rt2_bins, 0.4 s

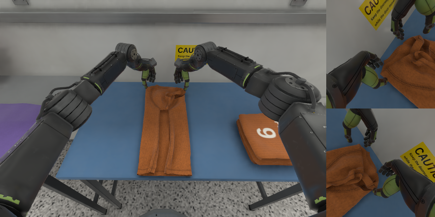R 685 -89 821, -7 1 -100, 89 46 -6, 54, tips 15 12 124, 21 81 125, 4 81 125, -12 82 121, -28 84 110. L 704 72 816, -5 -2 -100, -89 45 3, 43, tips 15 -18 124, 21 -76 125, 4 -75 125, -12 -76 121, -28 -79 109. Base. Head 0 47. Camera 104 0 1271, 68 0 -73, 0 -100 0

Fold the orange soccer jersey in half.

0 135 133 113 127 130 128 111 128 128 128 128 128 128 128 128 128 128 128 128 128 128 128 135 123 113 129 129 128 141 128 128 128 128 128 128 128 128 128 128 128 128 128 128 128 128 128 128 128 128
